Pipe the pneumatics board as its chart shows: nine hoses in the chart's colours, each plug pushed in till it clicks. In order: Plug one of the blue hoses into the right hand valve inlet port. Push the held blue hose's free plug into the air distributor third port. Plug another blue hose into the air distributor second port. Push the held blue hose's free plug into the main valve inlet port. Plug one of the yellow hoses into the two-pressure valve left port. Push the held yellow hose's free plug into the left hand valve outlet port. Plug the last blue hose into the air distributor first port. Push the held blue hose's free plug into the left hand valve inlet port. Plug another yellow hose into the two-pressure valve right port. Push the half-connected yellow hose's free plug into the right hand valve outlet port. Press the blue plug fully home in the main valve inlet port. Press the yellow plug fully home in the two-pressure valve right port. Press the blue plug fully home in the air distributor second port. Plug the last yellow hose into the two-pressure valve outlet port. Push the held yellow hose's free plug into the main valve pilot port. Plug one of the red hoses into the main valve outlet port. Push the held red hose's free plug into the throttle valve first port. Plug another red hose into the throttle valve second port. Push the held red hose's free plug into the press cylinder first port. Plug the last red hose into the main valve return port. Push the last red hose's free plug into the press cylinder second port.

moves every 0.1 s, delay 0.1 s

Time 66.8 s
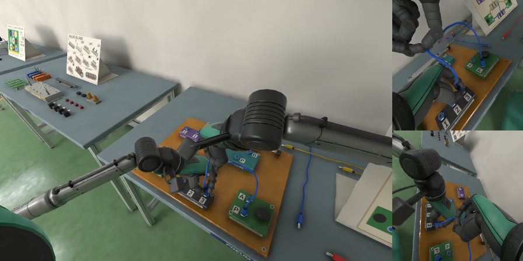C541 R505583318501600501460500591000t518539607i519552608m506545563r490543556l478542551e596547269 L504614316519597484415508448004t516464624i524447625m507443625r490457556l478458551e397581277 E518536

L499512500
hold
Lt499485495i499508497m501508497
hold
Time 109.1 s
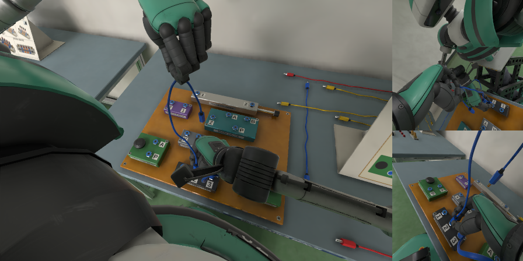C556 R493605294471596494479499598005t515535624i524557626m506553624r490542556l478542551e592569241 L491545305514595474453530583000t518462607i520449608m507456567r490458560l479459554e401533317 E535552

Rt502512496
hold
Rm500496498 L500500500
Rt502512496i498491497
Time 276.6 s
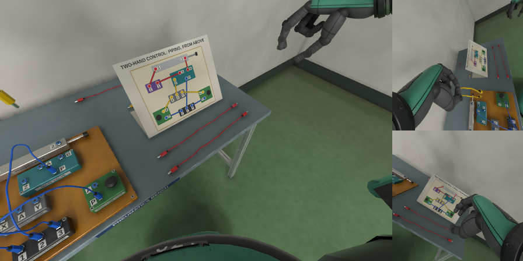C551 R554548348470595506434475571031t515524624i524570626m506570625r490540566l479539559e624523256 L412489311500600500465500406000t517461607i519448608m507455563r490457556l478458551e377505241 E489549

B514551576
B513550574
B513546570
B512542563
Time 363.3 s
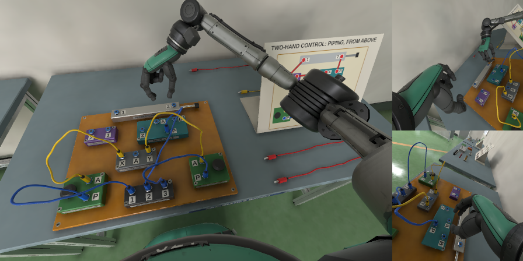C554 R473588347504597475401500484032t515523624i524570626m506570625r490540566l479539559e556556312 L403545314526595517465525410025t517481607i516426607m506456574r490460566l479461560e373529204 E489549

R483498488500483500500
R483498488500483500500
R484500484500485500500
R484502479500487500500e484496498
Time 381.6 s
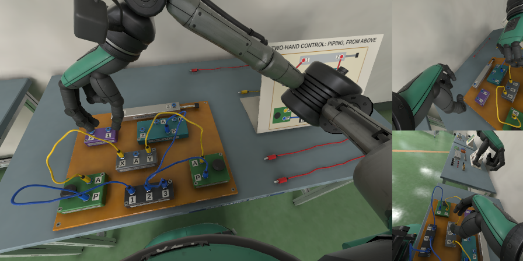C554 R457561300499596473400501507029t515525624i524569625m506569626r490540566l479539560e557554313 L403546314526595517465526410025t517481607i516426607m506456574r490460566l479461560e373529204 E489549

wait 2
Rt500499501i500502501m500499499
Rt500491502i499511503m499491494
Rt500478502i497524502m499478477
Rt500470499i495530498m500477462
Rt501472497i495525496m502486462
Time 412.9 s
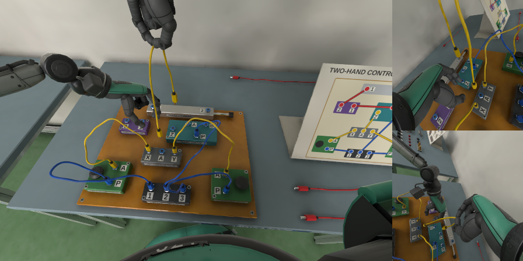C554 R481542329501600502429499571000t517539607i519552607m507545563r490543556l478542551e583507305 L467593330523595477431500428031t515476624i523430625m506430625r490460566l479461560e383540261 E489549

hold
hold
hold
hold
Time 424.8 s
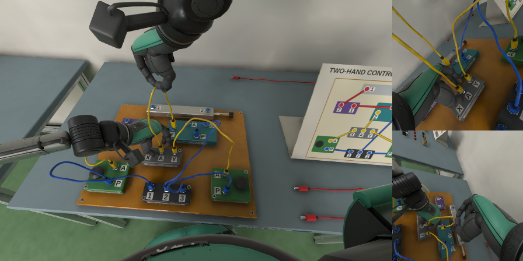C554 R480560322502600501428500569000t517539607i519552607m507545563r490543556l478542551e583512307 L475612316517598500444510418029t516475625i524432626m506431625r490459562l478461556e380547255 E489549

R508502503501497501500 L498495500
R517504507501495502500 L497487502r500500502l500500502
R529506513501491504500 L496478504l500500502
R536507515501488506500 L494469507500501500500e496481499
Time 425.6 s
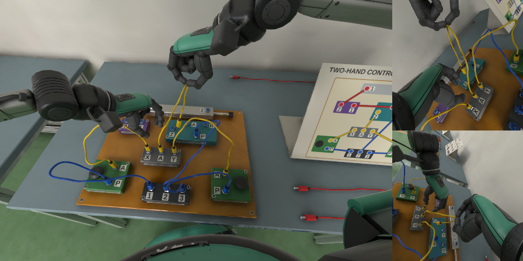C554 R495564329489599503413489548000t517539607i519552607m507545563r490543556l478542551e603523295 L471589322517599498440509420029t515475625i524432626m507431625r490460566l479461559e378536255 E489549

R491499496502485507500e501504499 L496456518498507499500
R492499496502485507500e501507500 L500467523498509500500
R492500496501485508500e500509501 L506486531496513500500
R492499497501485508500 L511501539495516499500
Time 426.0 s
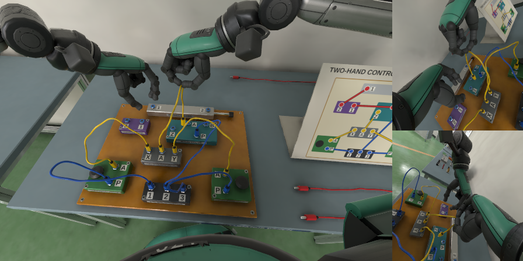C554 R491563327478598502406478526000t517539607i519552607m507545563r490543556l478542551e605525295 L470573331517598493431506428029t515475625i524432626m507431625r490460566l479461559e381530259 E489549

R492500498502486507500 L513510543495518499500
R491500497502486507500 L513512541495518499500
R491499496502485508500 L512515531495518499500
R491499495502485508500 L511520518496518500500
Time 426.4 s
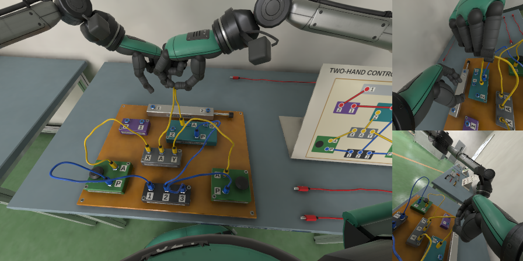C554 R486563325467595497405468504000t517539607i519552607m507545563r490543556l478542551e604530296 L476577347514597479414502449029t515475625i524432626m507431625r490460566l479461559e395534277 E489549

R492499495502485507500 L508527500496517500500
R492500496502485506500 L505531486496516500500e513513507
R493500497501488505500 L503527483497513500500
R494500497501492504500 L502519487498510499500
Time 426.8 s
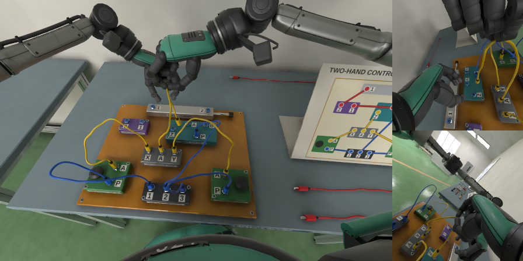C554 R482563323459591491411458482000t517539607i519552607m507545563r490543556l478542551e600536299 L479589346508595470404499472029t515475625i524432626m507431625r490460566l479461559e407540285 E489549

L501510493
R500500499500499501500
Re500496500 L500500499500500501500
hold
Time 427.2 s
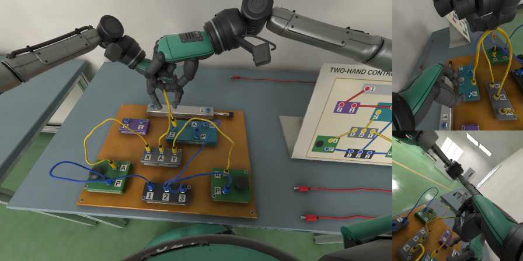C554 R481563322457589489413455478000t517539607i519552607m507545563r490543556l478542551e598538300 L479592343507595468402500479029t515475625i524432626m507431625r490460566l479461559e408543285 E489549

hold
hold
hold
hold
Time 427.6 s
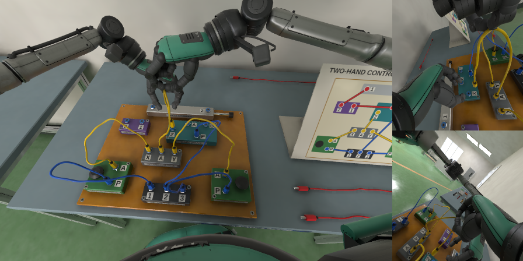C554 R481563322457590489413455478000t517539607i519552607m507545563r490543556l478542551e598537300 L479593343506595468402499479029t515475625i524432626m507431625r490460566l479461559e409543285 E489549

hold
hold
hold
hold
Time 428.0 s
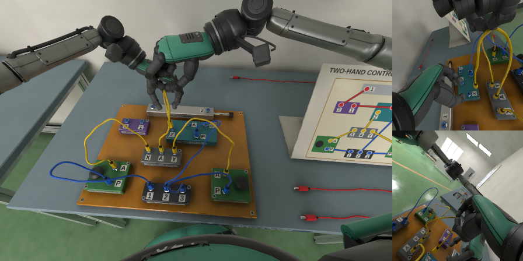C554 R481563322457590489413455478000t517539607i519552607m507545563r490543556l478542551e598537300 L479593343506595468402499479029t515475625i524432626m507431625r490460566l479461559e409543285 E489549

hold
hold
hold
hold
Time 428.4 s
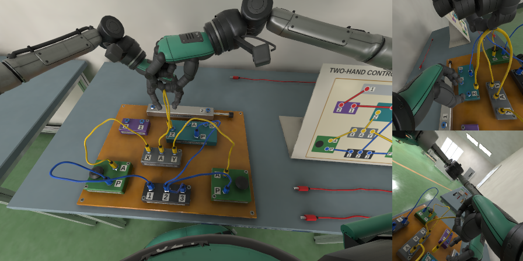C554 R481563322457590489413455478000t517539607i519552607m507545563r490543556l478542551e598537300 L479593343506595468402499479029t515475625i524432626m507431625r490460566l479461559e409543285 E489549

hold
hold
L501503492
L503507483501500499500
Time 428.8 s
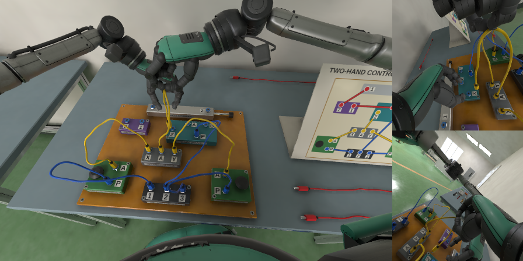C554 R481563322457590489413455478000t517539607i519552607m507545563r490543556l478542551e598537300 L479593343506595468402499479029t515475625i524432626m507431625r490460566l479461559e408543285 E489549

L503509477502501499500
L503509476
L504508481
L503505488
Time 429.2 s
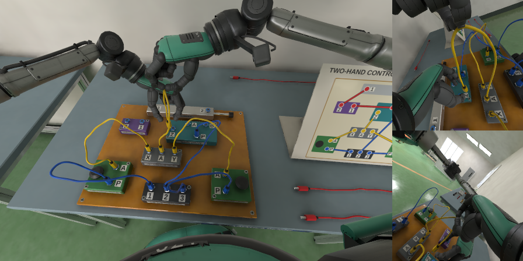C554 R481563322457590489413455478000t517539607i519552607m507545563r490543556l478542551e598537300 L481597334507595470402500480029t515475625i524432626m507431625r490460566l479461559e402545281 E489549

L502502494
hold
hold
hold
L498501497e496497498
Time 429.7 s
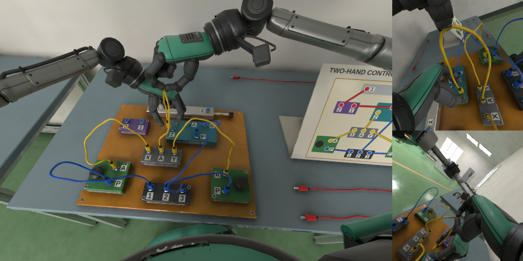C554 R481563322457590489413455478000t517539607i519552607m507545563r490543556l478542551e598537300 L481598331507595470402500480029t515475625i524432626m507431625r490460566l479461559e401546279 E489549

L497502495
hold
hold
hold
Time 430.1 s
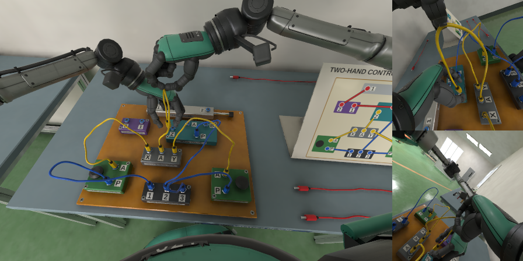C554 R481563322457590489413455478000t517539607i519552607m507545563r490543556l478542551e598537300 L481598330507595470402500480029t515475625i524432626m507431625r490460566l479461559e399545278 E489549

L500500500t500496500i499504500m500502501
L499500501t500494500i499506500m500504501
L499500501i500506500m500505500
Lt500495500i500506500m500506500
Lt499495500i500506500m500506500
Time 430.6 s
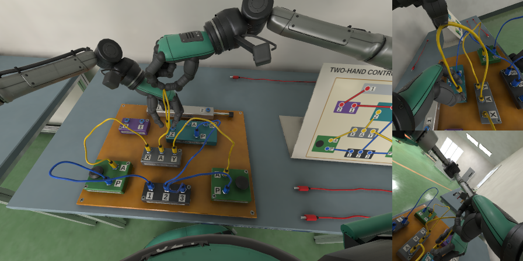C554 R481563322457590489413455478000t517539607i519552607m507545563r490543556l478542551e598537300 L480598330507595470402500480020t516471625i524437626m507435626r490460566l479461559e399545279 E489549

Lt499495500i500506500m500506500
Lt500495500i500506500m500506500
Lt500494500i500506500m500506500
Lt500498499i500503499m500502499
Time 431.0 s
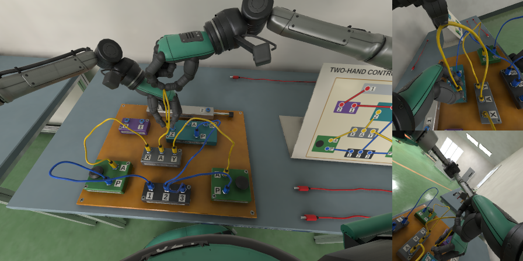C554 R481563322457590489413455478000t517539607i519552607m507545563r490543556l478542551e598537300 L480598330507595470402500480008t515466625i524444626m507441626r490460566l479461559e400545279 E489549

Lt501491497i499503498m499504497r500500499
R500500502 L500500501t501485494i498505497m499507495r500500497l501500497
R499503512500499499500 L501501508501501498500t501486495i499504498
R498507522 L503504516501502497500t501488496i499505498r500500497
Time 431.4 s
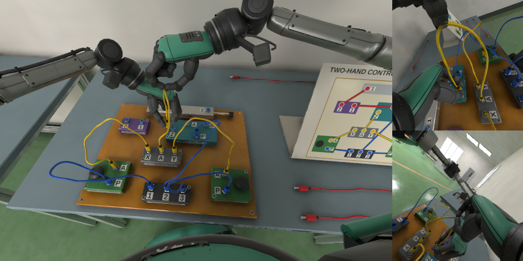C554 R481563323457590489413455478000t517539607i519552607m507545563r490543556l478542551e598537300 L480598331507595470402500480005t515464624i524446625m506442626r490460565l479461558e400545279 E489549

R497514527 L503510520500503497500r500500497l501500498
R497520527500499500500 L503515520501503497500r500500497l500500498
R496521519 L501515512501502497500t501487496m499509497r500500497l500500498
R495518510501499499500 L500512503t501485495i499506498m499509496r500500497l500500498
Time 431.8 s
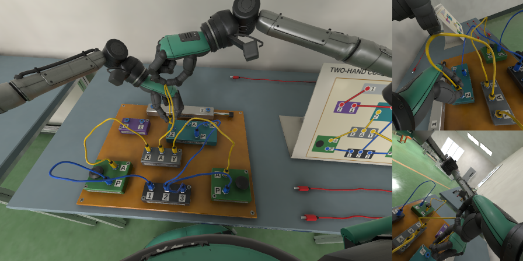C554 R480569333458590488413456476000t517539607i519552607m507545563r490543556l478542551e592541304 L482602338510595470401505484004t515463624i524446625m506442625r490460561l479461555e407549282 E489549

R496510503 L500507499t501487495i499505498l500499498
Lt500489497i499504499m500508497r500499497l500499498
R500500500 Lm500508496
Lt499490497i499502500m500509496l500499499
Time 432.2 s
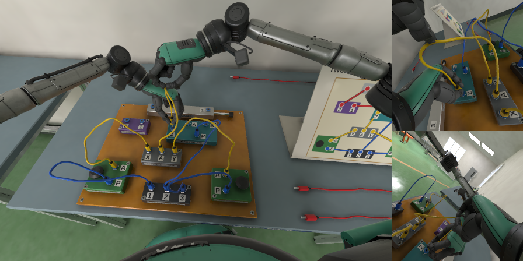C554 R479573336459590488413457475000t517539607i519552607m507545563r490543556l478542551e590543305 L482606339511595471401507484002t516462624i524448624m505442626r490460558l479460553e408551283 E489549

Lr499499499
hold
hold
Lr500498499l500499499
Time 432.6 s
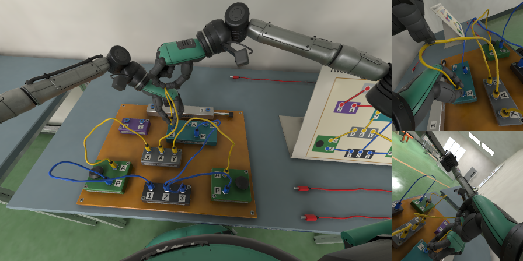C554 R479573336459590488413457475000t517539607i519552607m507545563r490543556l478542551e590543305 L482606339511595471401507484002t516462624i523448625m506441626r490459557l478459551e408551283 E489549

hold
Lt498490496
hold
hold
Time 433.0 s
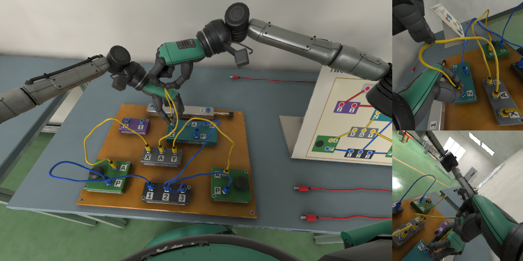C554 R479573336459590489413457475000t517539607i519552607m507545563r490543556l478542551e590543305 L482606339511595471401507484002t516462624i523448625m506441626r490457556l478458551e408551283 E489549

R500501499e500498500 L499500499504500499500
R499501499e500497500 L499500498508500497500
R499501498 L499500497509501496500
L499501497509500496500
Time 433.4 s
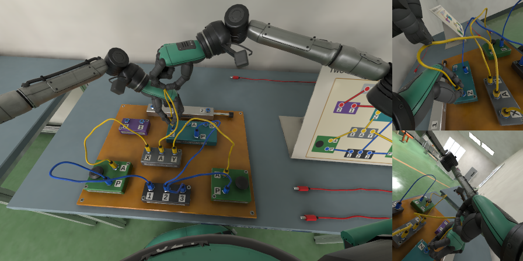C554 R479574336459590488413457475000t517539607i519552607m507545563r490543556l478542551e589543305 L482606339513596476402510485002t515462624i523449625m506441626r490457556l478458551e405552281 E489549

Lt497491497i500500499m500510495
R500500500 L500500499502500499500
hold
hold
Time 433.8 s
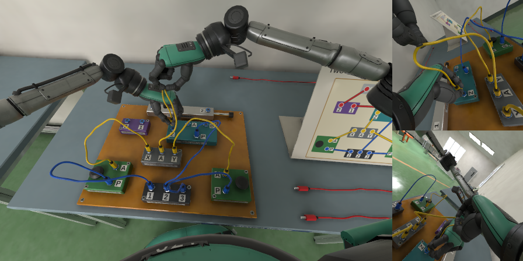C554 R479574336459590489413457475000t517539607i519552607m507545563r490543556l478542551e590543305 L482607339517597484402515486002t515462624i523449624m506441626r490457556l478458551e402553278 E489549

hold
hold
R499500499
hold
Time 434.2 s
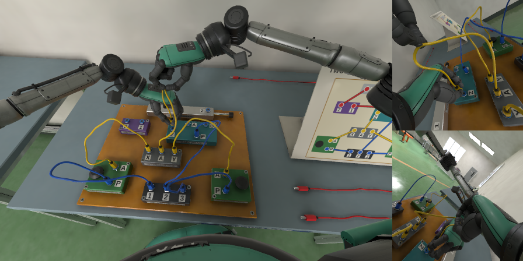C554 R479574336459590488413457475000t517539607i519552607m507545563r490543556l478542551e590543305 L482607339517597484402515486003t515463624i523448624m506441626r490457556l478458551e402553278 E489549

hold
Lt498489496m500511495
hold
hold
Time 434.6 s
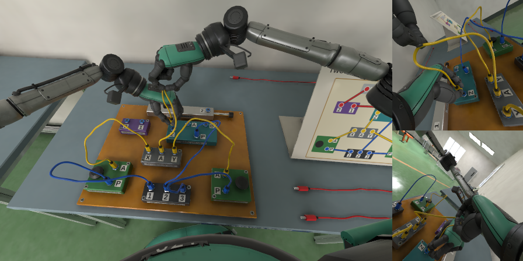C554 R478575335459590488413457475000t517539607i519552607m507545563r490543556l478542551e590543305 L482607339517597484402515486003t515463624i523448624m506441626r490457556l478458551e402553278 E489549

R500503500 L500501499501500502500m499511494
R500506500 L500502499
R500508499 L500502499501500502500
R500508499 L500502499
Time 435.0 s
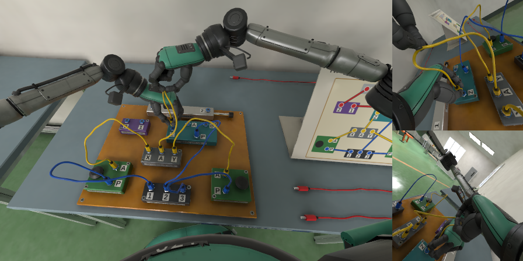C554 R478576335458590488413457475000t517539607i519552607m507545563r490543556l478542551e589543305 L482607339515598485402513486003t514463624i523448624m507441626r490457556l478458551e402553278 E489549

R500509500 L500504500t498490497i500499501m499511495
R500509500 L500505500
R500506500 L500503500
hold
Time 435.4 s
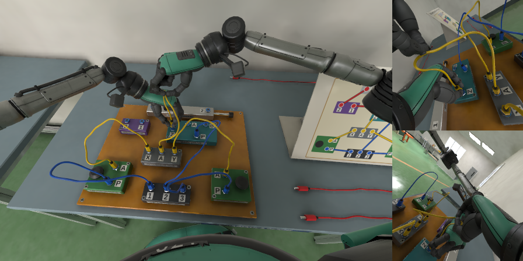C554 R478580335458590488413457475000t517539607i519552607m507545563r490543556l478542551e589545305 L482609339514598486402512486003t514463624i523447625m506441626r490457556l478458551e402553278 E489549

hold
hold
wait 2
R501500501 Lt498488495i500502499
Lt498486495i499503499m499512494
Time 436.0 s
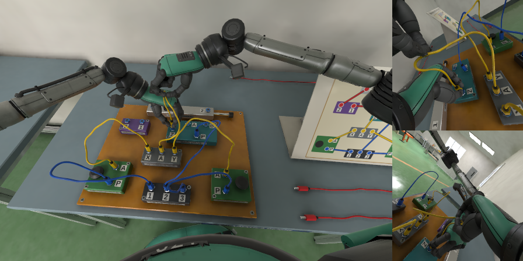C554 R478580335458590488413457475000t517539607i519552607m507545563r490543556l478542551e589545305 L481609339514598486402512486003t514463624i523447625m506441626r490457556l478458551e402553278 E489549

Lm499513494
hold
Li500501500m500513493
L500501500
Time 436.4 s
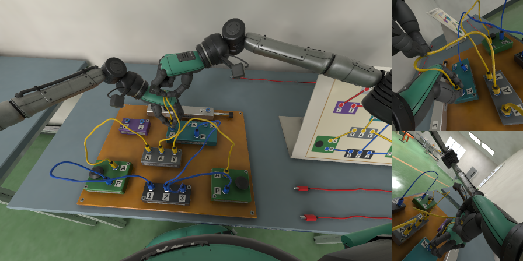C554 R479580336458590488413457475000t517539607i519552607m507545563r490543556l478542551e589546305 L481609339514598486402512486002t514462624i523449624m505441626r490457556l478458551e402554278 E489549

L500504500
L499507500t498486494m500514493
L499510499e500501500
L499511499t498486495i499505497m499512494
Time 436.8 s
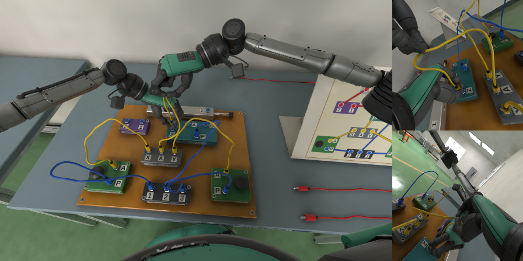C554 R479580336458590488413457475000t517539607i519552607m507545563r490543556l478542551e589546305 L481611339515598486402513486002t515462624i523449625m507441625r490457556l478458551e402554278 E489549

L499512499
L499512499
L499509500i499502499m500514494
hold
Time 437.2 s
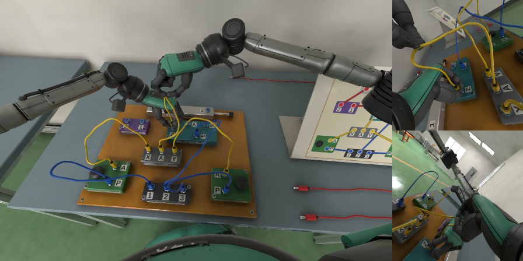C554 R479580336458590489413457475000t517539607i519552607m507545563r490543556l478542551e589546305 L481613339515598486402513486000t515462623i523451623m506441625r490457556l478458551e403554278 E489549

Lm499513495
hold
hold
L499504500m500514493
